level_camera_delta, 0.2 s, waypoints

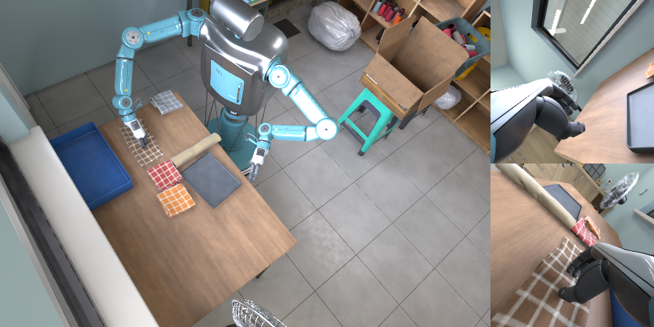R -312 1489 916, 0 100 0, 56 0 -83, 33, tips 15 22 125, 21 70 126, 4 71 125. L 219 1391 705, -14 77 -63, 16 64 75, 28, tips 15 -25 125, 21 -68 125, 4 -68 125. Base. Camera 1505, 12 87 48, 99 -13 0

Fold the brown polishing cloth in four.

R500504501500500500489t500506500i500493500m500495500 L500500500500500500501t500501500i500500500m500500500 B500500500
